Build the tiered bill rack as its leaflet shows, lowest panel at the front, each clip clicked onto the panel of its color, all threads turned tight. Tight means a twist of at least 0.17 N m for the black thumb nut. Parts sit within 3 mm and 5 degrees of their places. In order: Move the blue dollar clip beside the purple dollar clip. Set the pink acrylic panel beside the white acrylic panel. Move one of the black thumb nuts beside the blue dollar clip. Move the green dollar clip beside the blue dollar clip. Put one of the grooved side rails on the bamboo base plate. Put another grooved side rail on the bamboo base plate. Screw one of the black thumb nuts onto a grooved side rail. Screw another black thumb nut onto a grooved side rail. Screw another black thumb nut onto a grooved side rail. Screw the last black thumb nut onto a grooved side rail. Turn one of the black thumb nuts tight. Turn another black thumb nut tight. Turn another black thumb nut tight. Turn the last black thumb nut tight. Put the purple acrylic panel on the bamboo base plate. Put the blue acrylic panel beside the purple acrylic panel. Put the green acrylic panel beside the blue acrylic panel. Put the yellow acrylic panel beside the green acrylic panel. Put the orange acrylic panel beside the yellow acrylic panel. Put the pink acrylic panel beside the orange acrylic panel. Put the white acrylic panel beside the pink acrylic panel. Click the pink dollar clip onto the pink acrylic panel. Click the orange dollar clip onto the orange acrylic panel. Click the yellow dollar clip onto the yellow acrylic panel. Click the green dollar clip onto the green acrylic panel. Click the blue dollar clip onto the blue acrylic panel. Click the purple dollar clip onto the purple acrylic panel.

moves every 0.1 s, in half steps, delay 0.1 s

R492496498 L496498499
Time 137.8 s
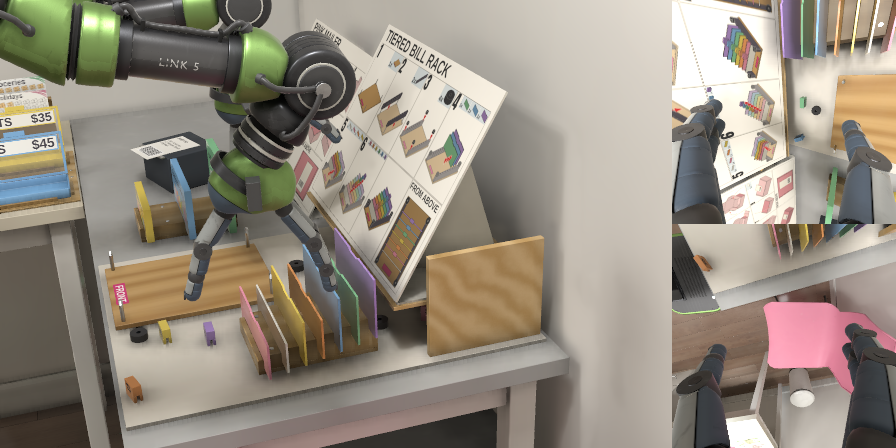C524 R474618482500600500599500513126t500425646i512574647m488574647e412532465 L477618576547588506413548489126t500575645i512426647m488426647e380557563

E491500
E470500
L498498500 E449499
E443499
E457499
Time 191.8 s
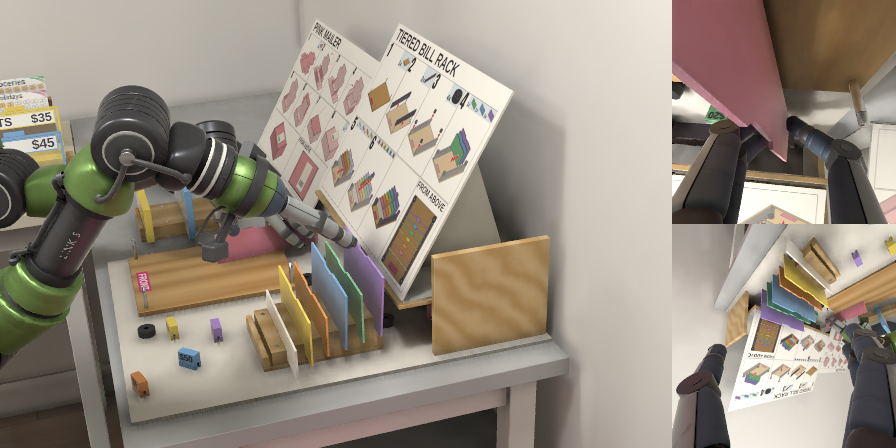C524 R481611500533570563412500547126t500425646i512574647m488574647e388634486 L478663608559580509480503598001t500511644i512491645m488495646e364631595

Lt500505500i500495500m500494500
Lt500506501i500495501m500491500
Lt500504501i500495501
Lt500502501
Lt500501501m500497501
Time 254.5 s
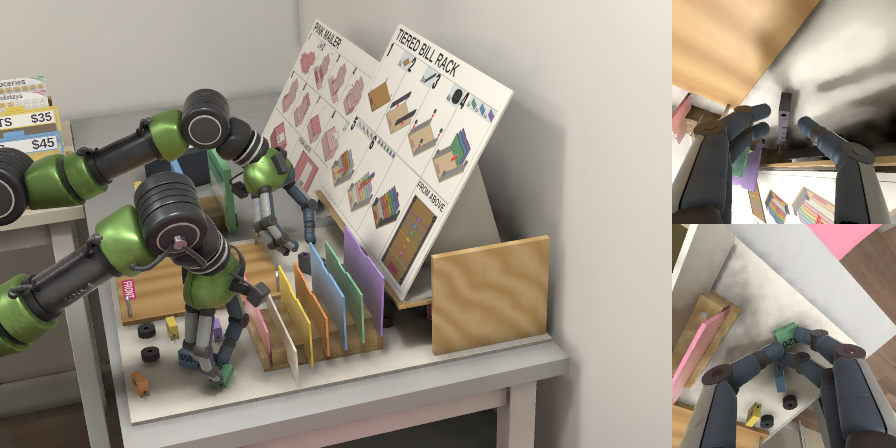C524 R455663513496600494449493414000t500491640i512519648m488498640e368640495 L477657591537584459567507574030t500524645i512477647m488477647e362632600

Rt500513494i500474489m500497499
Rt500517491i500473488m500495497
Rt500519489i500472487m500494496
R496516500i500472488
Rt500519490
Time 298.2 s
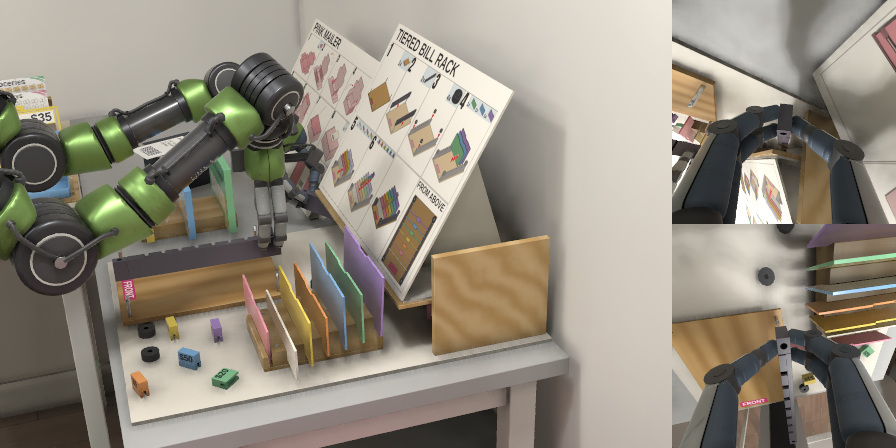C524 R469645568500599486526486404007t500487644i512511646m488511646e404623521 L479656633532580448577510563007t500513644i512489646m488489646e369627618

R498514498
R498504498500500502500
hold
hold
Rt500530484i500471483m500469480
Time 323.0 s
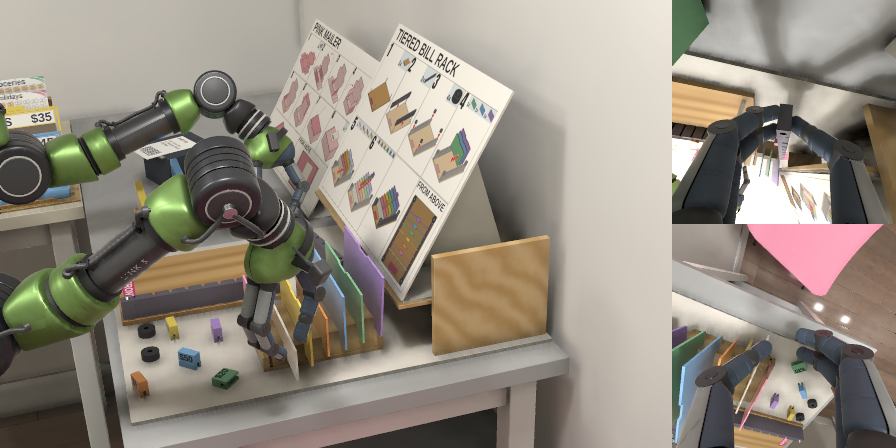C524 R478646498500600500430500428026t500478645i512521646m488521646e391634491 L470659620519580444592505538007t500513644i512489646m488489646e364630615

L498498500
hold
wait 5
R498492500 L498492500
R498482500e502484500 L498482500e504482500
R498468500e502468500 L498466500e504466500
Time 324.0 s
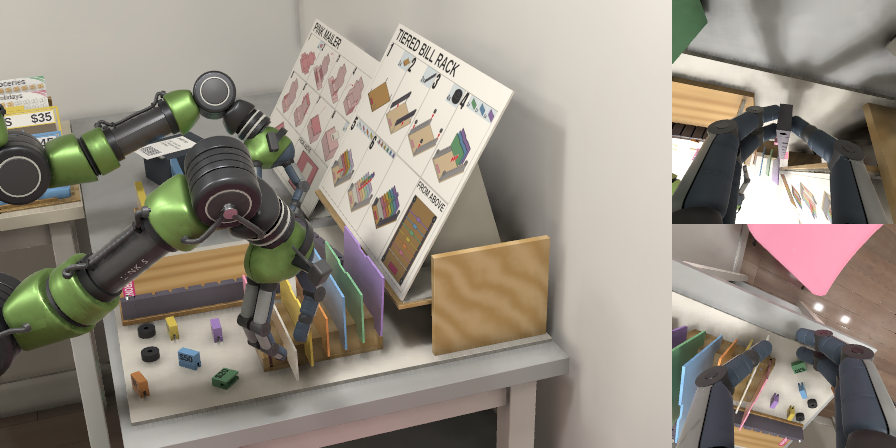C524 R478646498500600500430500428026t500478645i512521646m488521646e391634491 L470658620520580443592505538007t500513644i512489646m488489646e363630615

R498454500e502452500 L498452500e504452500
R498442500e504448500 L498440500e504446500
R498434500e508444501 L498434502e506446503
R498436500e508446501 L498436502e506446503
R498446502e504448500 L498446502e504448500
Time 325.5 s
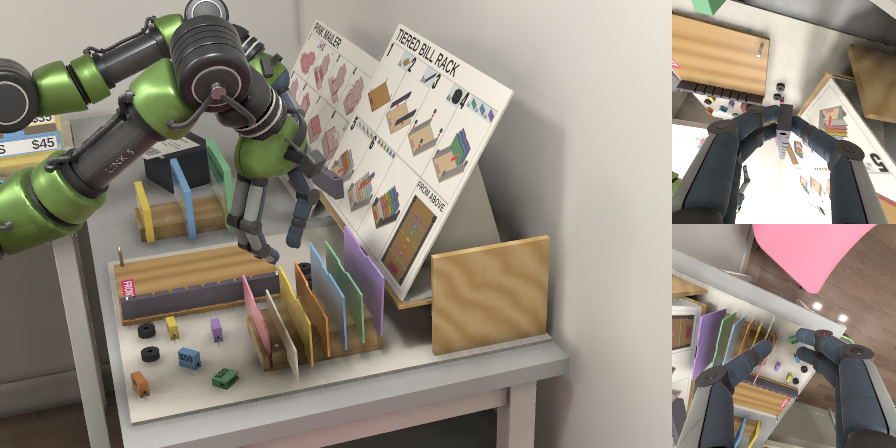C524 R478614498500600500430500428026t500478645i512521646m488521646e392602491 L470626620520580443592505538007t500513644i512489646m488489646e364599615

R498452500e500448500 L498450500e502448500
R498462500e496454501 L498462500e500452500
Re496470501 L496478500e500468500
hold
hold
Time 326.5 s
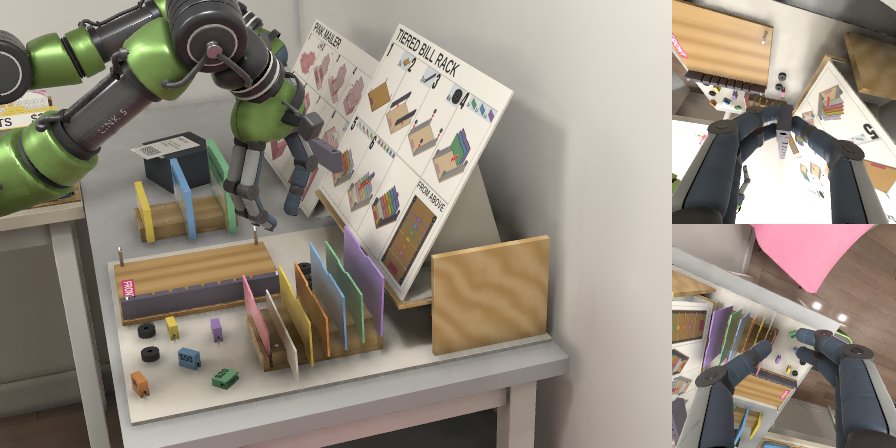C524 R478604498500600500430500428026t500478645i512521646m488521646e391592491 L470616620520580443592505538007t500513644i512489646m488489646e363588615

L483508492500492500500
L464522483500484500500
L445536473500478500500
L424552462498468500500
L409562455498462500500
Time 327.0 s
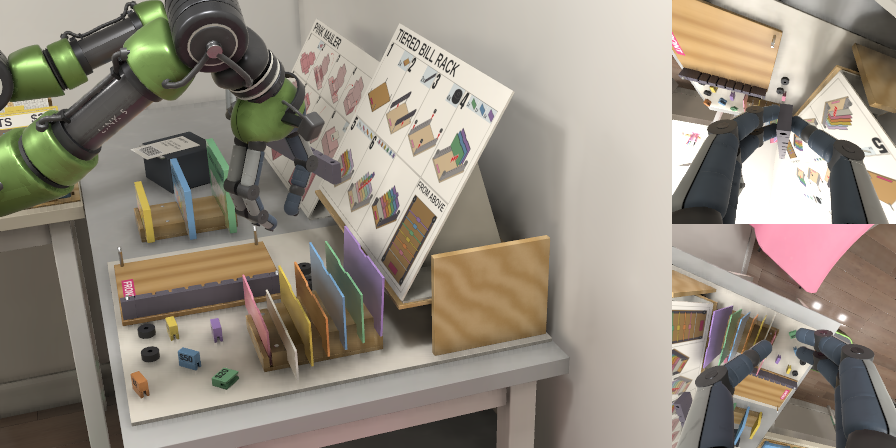C524 R478604498500600500430500428026t500478645i512521646m488521646e391592491 L464621617525580446588505548007t500513644i512489646m488489646e356592611

L401568452498458500500
L399570451500456500500
L399572451500456500500
L399572449500456500500
L399572449500456500500
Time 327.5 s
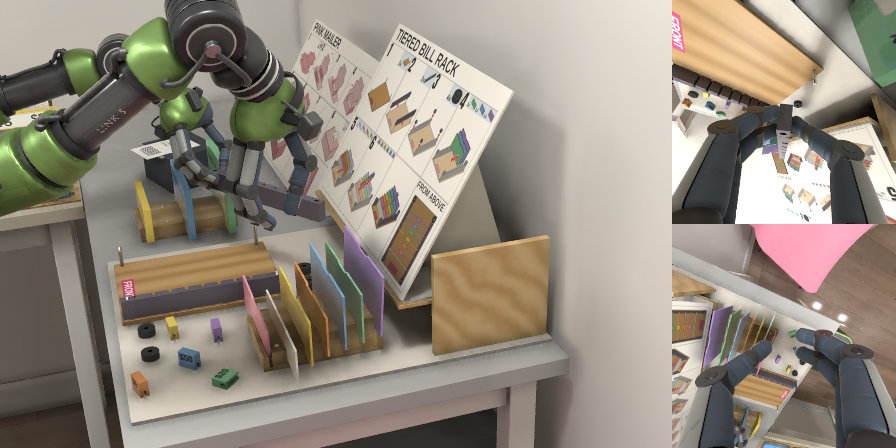C524 R478604498500600500430500428026t500478645i512521646m488521646e391592491 L443637606541581457568505573007t500513644i512489646m488489646e327599601

L399572449500454500500
L401572452498456500500
L407568454498458500500
L420562462500464498500
L437554470500472498500
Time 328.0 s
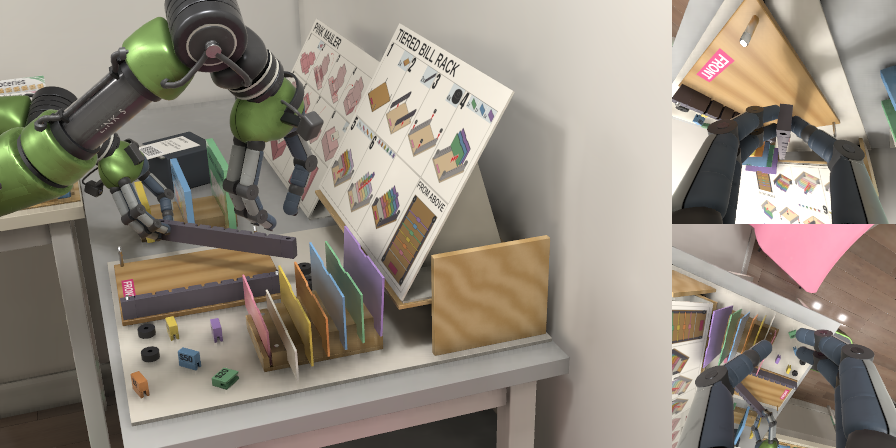C524 R478604498500600500430500428026t500478645i512521646m488521646e391592491 L421654595552581474538505592007t500513644i512489646m488489646e299596602

L460542481500482498500
L477530489498490500500
L491520495t500468480i500526486m500530481
L496512498
L498506500
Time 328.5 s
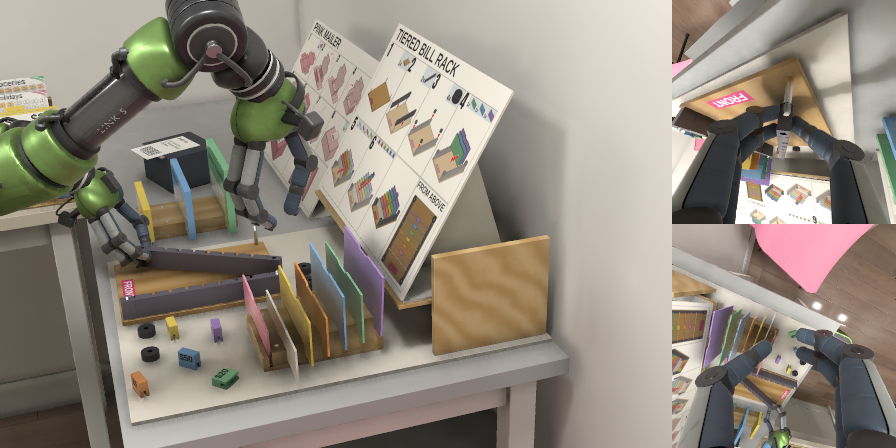C524 R478604498500600500430500428026t500478645i512521646m488521646e391592491 L415661592555581478530505595007t500513644i512489646m488489646e297596605

hold
hold
L498498500500500498500
hold
hold
Lt500470483i500524488m500528484
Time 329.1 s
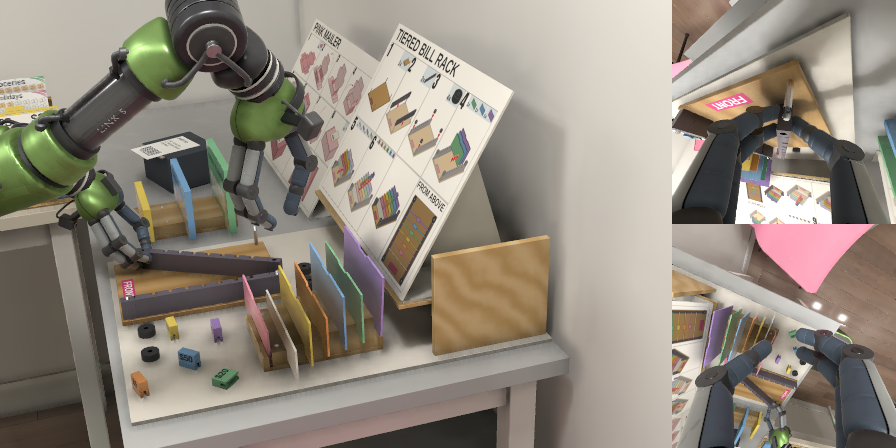C524 R478604498500600500430500428026t500478645i512521646m488521646e391592491 L416662592555581478530505595007t500513644i512489646m488489646e297596605

L498498502500498500500t500486494i500511496m500513494
Lt500501500i500500501m500499500
L498498500t500502500i500498500m500498500
Lt500503500i500497500m500497500
Lt500503499i500496499m500497499
Lt500506500i500493500m500493500
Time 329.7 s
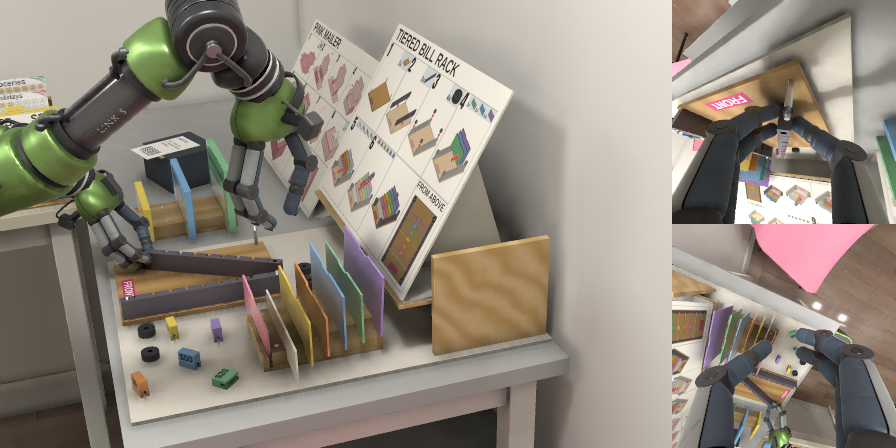C524 R478604498500600500430500428026t500478645i512521646m488521646e391592491 L415662592555581479529505595013t500516645i512487646m488487646e297596605

hold
Lt500503501
Lt500501501
Li500499500
L498494502i500499500m500499500
L498486500
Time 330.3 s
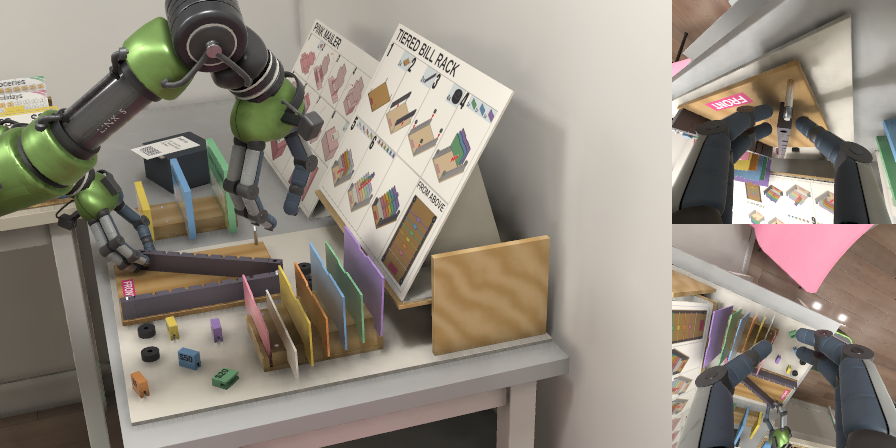C524 R478604498500600500430500428026t500478645i512521646m488521646e391592491 L415662592555581479529505596025t500522645i512480646m488480646e297596605

L504468499502500502500
L510450497503500506500
L531440492506500519500
L554440486508500533500
L583450478512500550500
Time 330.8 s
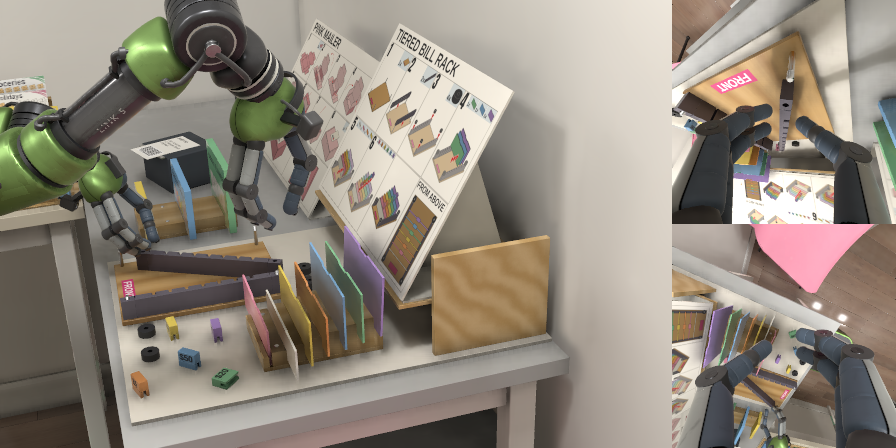C524 R478604498500600500430500428026t500478645i512521646m488521646e391592491 L420652591547586481528505596026t500522645i512479647m488479646e305597603

L602466472516500564500
L606478471516500566500
L596488473515498562500
L569496480511498546500
L542502489509498529500
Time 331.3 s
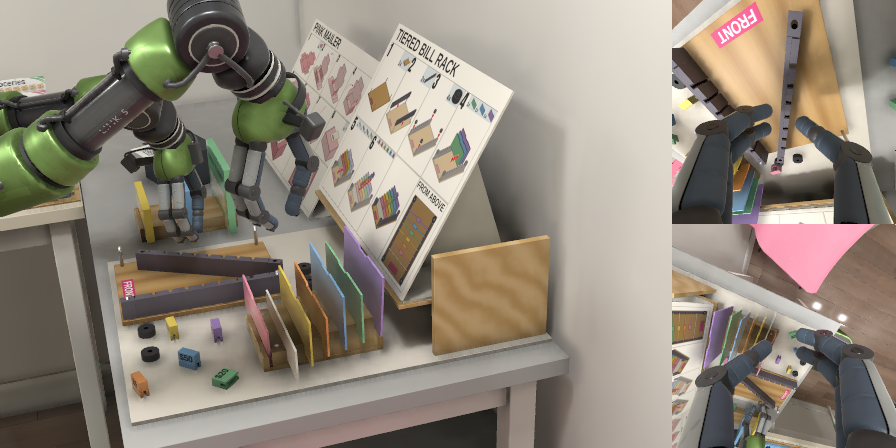C524 R479605498500600500430500428026t500478645i512521646m488521646e391592491 L439648586508599491525507597026t500522645i512479647m488479646e341597595

L519506496504500515500
L504506500
L500504502
hold
hold
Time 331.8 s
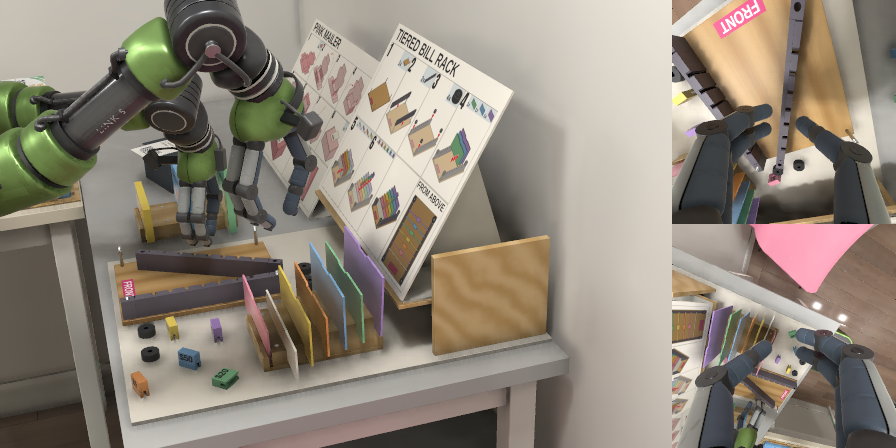C524 R478604498500600500430500428026t500478645i512521646m488521646e391592491 L442650586498600494525507597026t500522645i512479647m488479646e355593592

hold
hold
hold
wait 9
L498506502
L498516504
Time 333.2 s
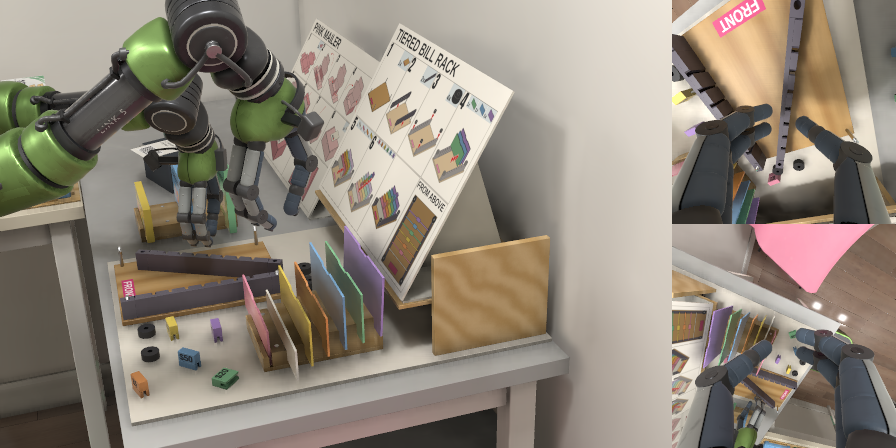C524 R478604498500600500430500428026t500478645i512521646m488521646e391592491 L443650586498600494525507597026t500522645i512479647m488479646e355593592

L496528503
L496538501
L498540502
L498536502
L498524502
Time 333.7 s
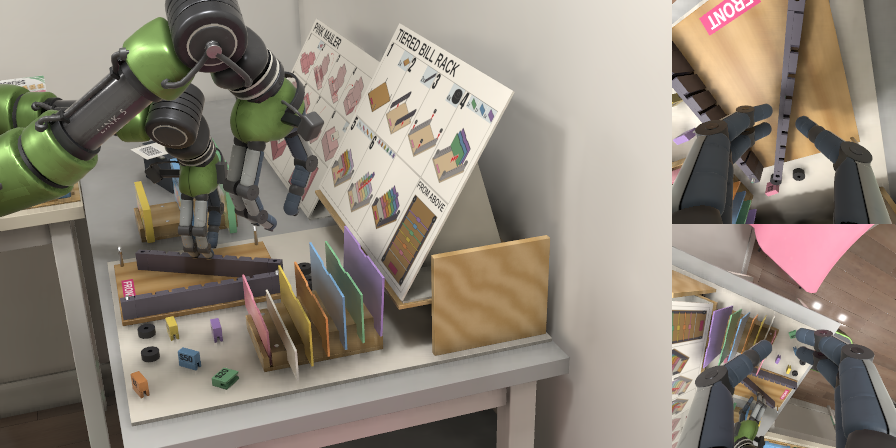C524 R478604498500600500430500428026t500478645i512521646m488521646e391592491 L443657586498600494525507597026t500522645i512479647m488479646e355593592

L498516502
hold
hold
L498498500
hold
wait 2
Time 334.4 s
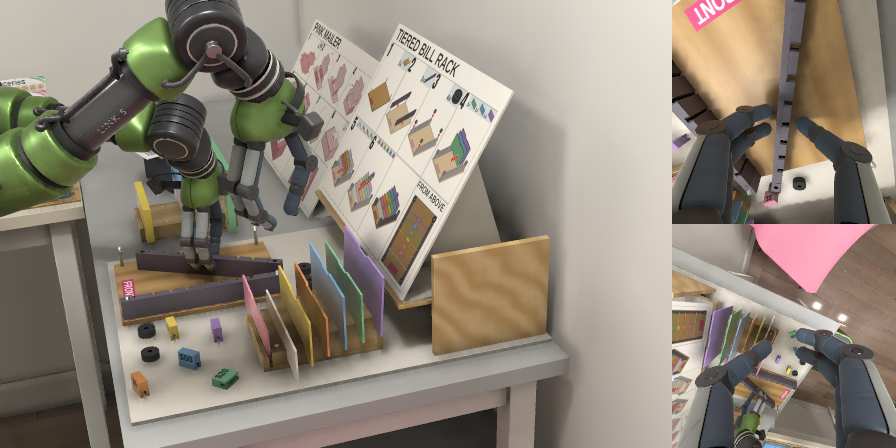C524 R478604498500600500430500428026t500478645i512521646m488521646e391592491 L443660586498600494525507597025t500522645i512479647m488479646e355593592

Lt500496500i500504500m500504500
Lt500495500i500505500m500505500
Lt500495500
Lt500495500i500505500m500505500
Lt500495500i500505500m500505500
Lt500495500i500505500m500505500
Lt500497500i500505500m500505500
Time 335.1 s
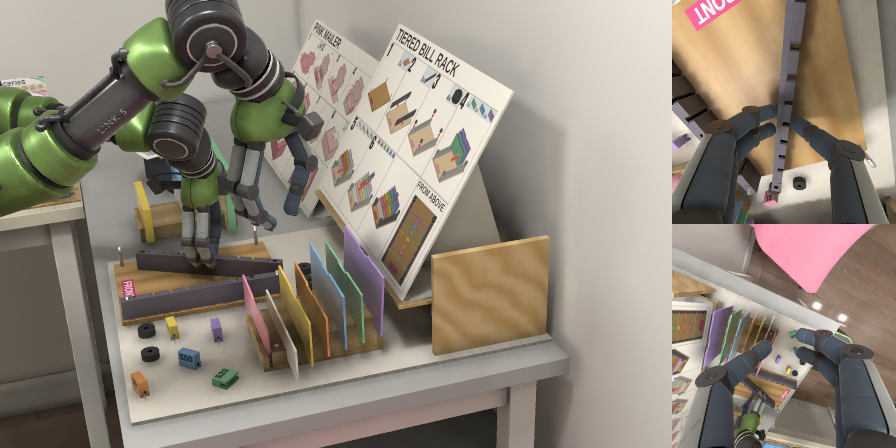C524 R478604498500600500430500428026t500478645i512521646m488521646e391592491 L443660586498600494525507597011t500514646i512486647m488486647e355593592

Lt500491496i500507497m500507497
Lt500482491i500514494m500514494
Lt500474485i500519490m500519490
Lt500476486
L498490502t500476487i500520491m500520491
L498478502498498498500
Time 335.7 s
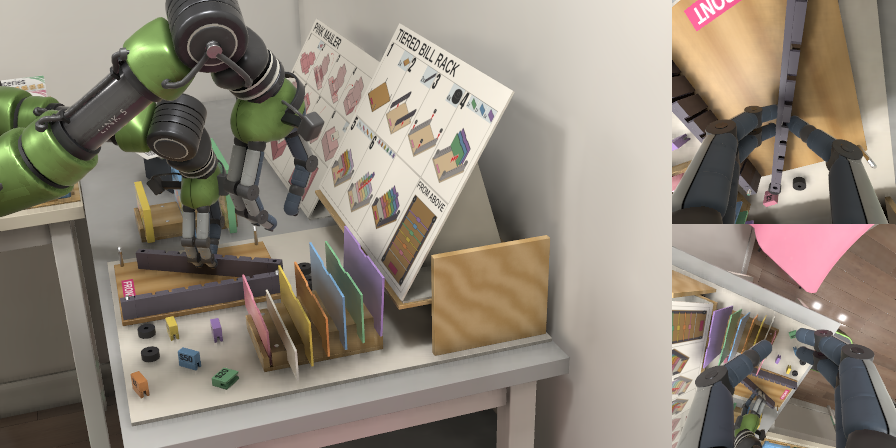C524 R478604498500600500430500428026t500478645i512521646m488521646e391592491 L443660586498600494525507597008t500512644i512487646m488487646e355593592

L496456501493490493500
L496434503487478488500
L493412505478460481500
L491398509473444473500
L489394509466432468500
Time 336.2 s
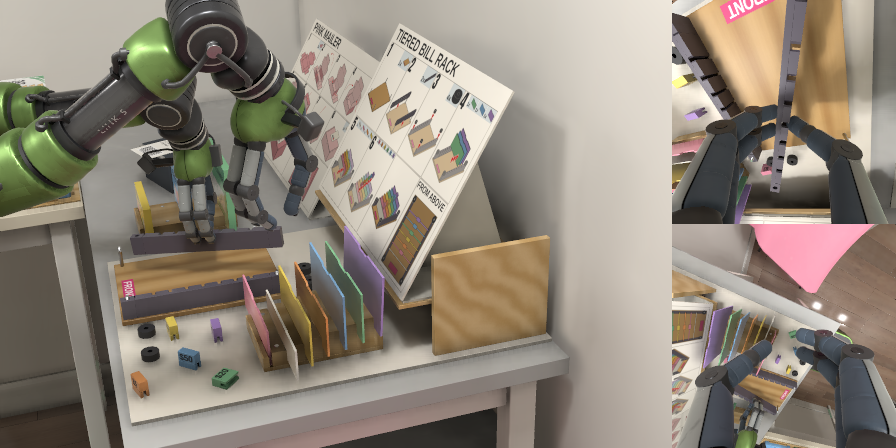C524 R478604498500600500430500428026t500478645i512521646m488521646e391592491 L442645586512598484505516599007t500511644i512487646m488487646e350595594

L487396510464426465500
L486406512462422467500
L486418512462420467500
L486436514461418469500
L486450514461418471500t500477488i500521490m500521490
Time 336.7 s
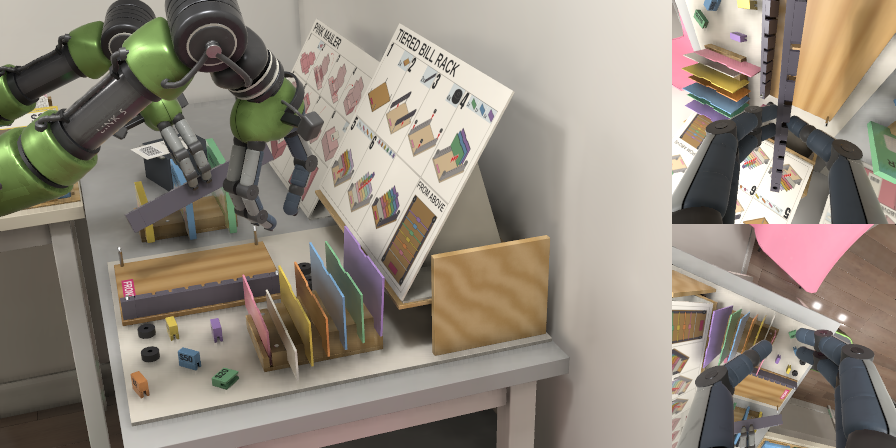C524 R478604498500600500430500428026t500478645i512521646m488521646e391592491 L441625588549584476459547578007t500511644i512487646m488487646e339598597

L484466516461416475500
L484476516460416479500
L484486516458414485500
L484492518457412491500
L486498518458410495500
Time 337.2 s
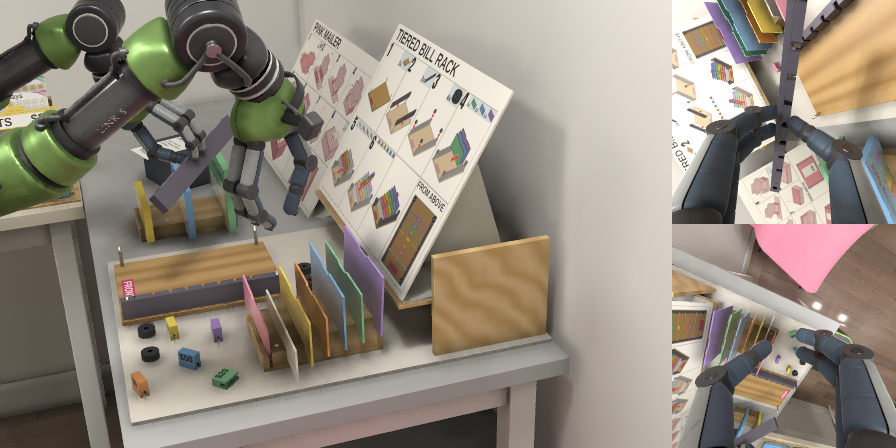C524 R478604498500600500430500428026t500478645i512521646m488521646e391592491 L438620592572569493433571523007t500512644i512487646m488487646e330599599

L486498518458410499500
L486498518459410503500
L486498518459412505500
L488498519459412509500
L488498519458414513500
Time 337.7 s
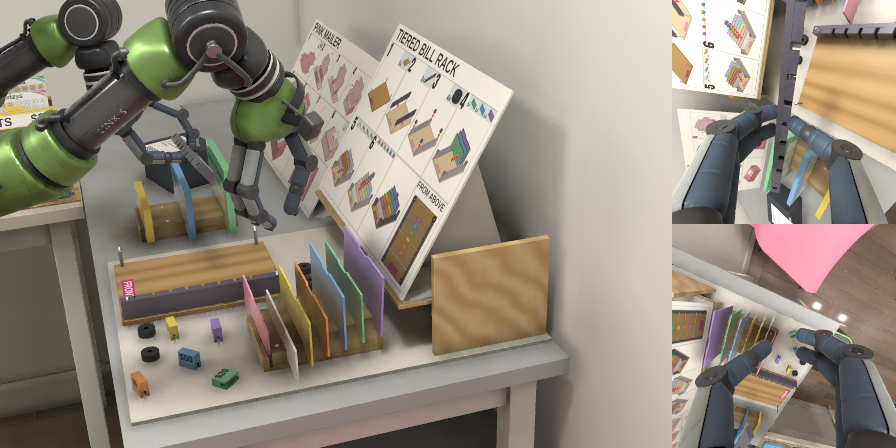C524 R478604498500600500430500428026t500478645i512521646m488521646e391592491 L436620596566573519439566456007t500512644i512487646m488487646e329599599

L490498519458414517500
L489500521459414521500
L492500519459414525500
L492498517458414529500
L494496515458416533500
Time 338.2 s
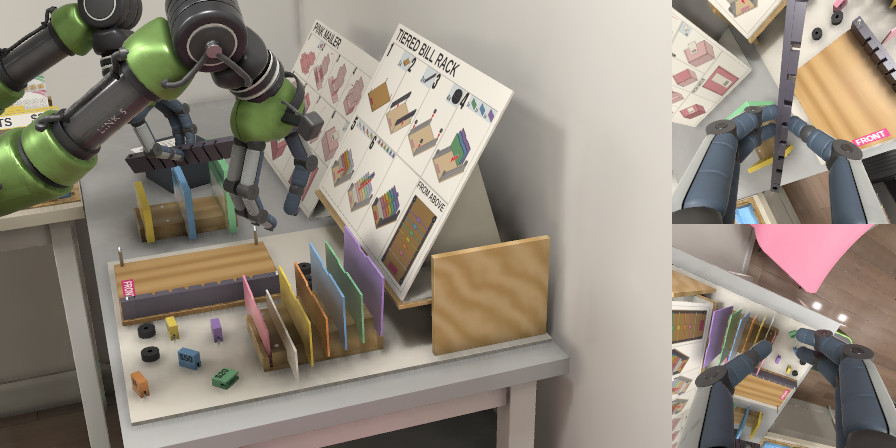C524 R478604498500600500430500428026t500478645i512521646m488521646e391592491 L434620601536589527477537410007t500511644i512487646m488487646e338598600

L494496513457420535500
L497504512462430534500t500478489m500522490
L499518510466440530500
L499542506475456523500
L498566504484472514500
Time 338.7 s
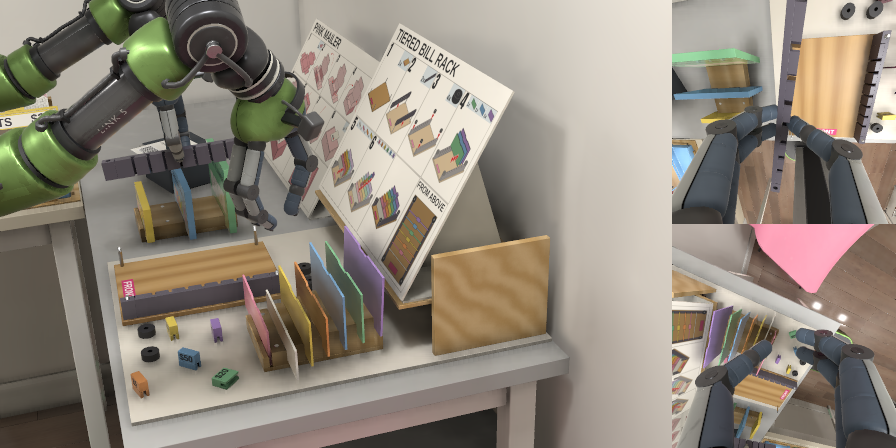C524 R478604498500600500430500428026t500478645i512521646m488521646e391592491 L433623603502599511520510403008t500512644i512487646m488487646e347596603

L496588501493486507500
L496598501
L496594500
L498580500
L498558500500500498500
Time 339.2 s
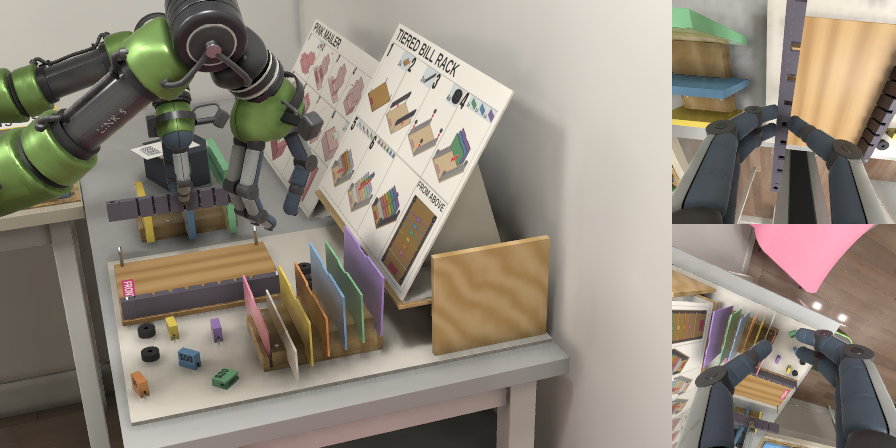C524 R478604498500600500430500428026t500478645i512521646m488521646e391592491 L432643603498600507526508404008t500512644i512487646m488487646e344596603

L498540502
L498524502
L498512500
L498504500
L498500500
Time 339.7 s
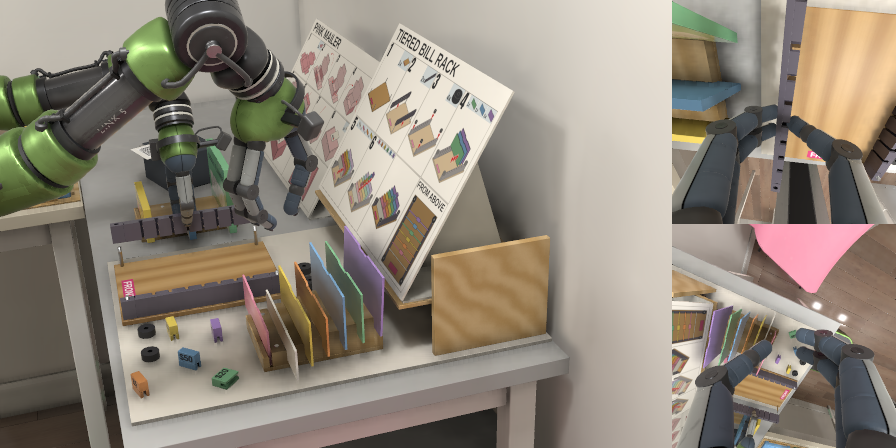C524 R478604498500600500430500428026t500478645i512521646m488521646e391592491 L433649603498600507526508404008t500512644i512487646m488487646e343597603

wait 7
L498500500
L496502498502498502500
L496504498
L496504498504498502500
L498508498
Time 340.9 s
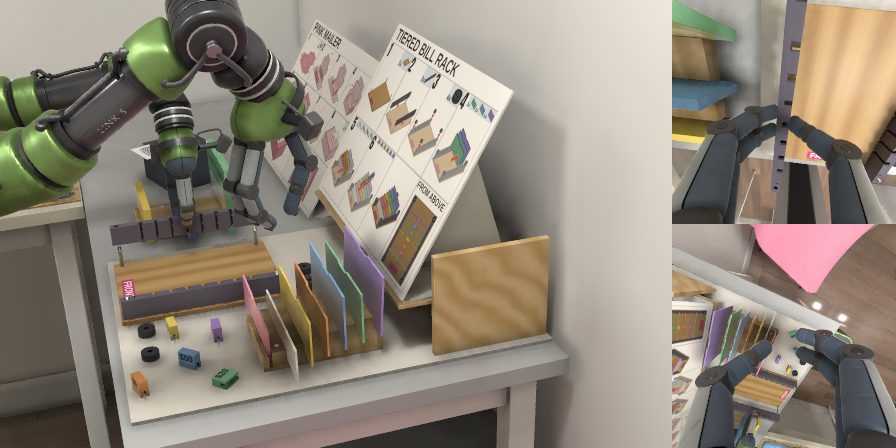C524 R478604498500600500430500428026t500478645i512521646m488521646e391592491 L432650602497600509527509404008t500512644i512487646m488487646e343597602

L498510500
L498510500
L498508502
hold
L500502502
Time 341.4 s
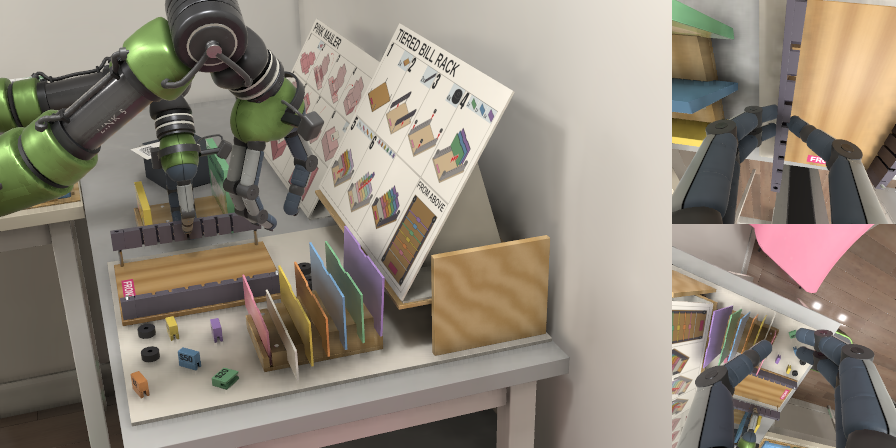C524 R478604498500600500430500428026t500478645i512521646m488521646e391592491 L432652602497600509527510404008t500512644i512487646m488487646e344597602

L498500502
L496498501
L496498500
L496498498
L498498498
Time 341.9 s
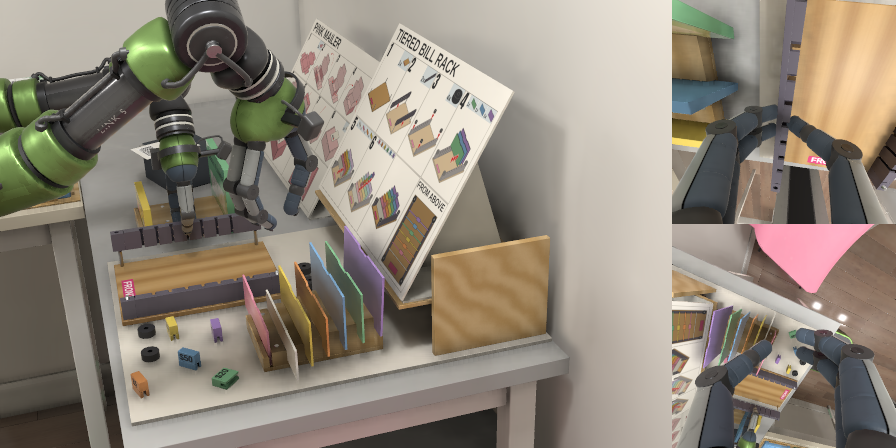C524 R478604498500600500430500428026t500478645i512521646m488521646e391592491 L432652602497600509527510404008t500512644i512487646m488487646e343597602

hold
L498500502
L498504502t500479490i500522490m500522489
L498506502
L498508500
hold
